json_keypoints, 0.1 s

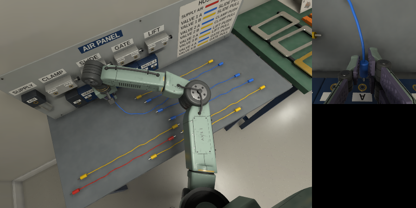R 789 99 99, 18 0 -98, -1 100 0, 13. Base. Camera 338 38 753, 42 -15 -89, -48 -88 -8
{"arm": {"points": [767.9, 98.6, 217.1, 789.1, 82.3, 99.0, 788.9, 115.0, 99.0]}, "base": [0.0, 0.0, 0.000]}

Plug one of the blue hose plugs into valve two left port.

{"arm": {"points": [778.7, 96.0, 217.7, 800.0, 85.8, 99.6, 799.8, 106.2, 99.6]}, "base": [0.1, 0.0, 0.000]}
